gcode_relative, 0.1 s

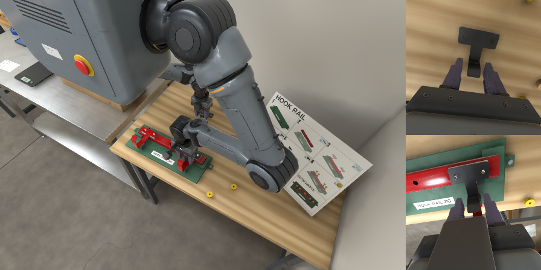R 87 -137 80, 0 0 -100, 0 -100 0, 42. L 358 -58 38, 0 0 -100, -1 -100 0, 42. Base. Camera -300 -445 917, 51 30 -81, 50 -87 -1

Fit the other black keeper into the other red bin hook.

T1 G91 G1 X-0.1 Y-0.6 Z9.2
T2 G91 G1 X0.0 Y0.2 Z-0.6
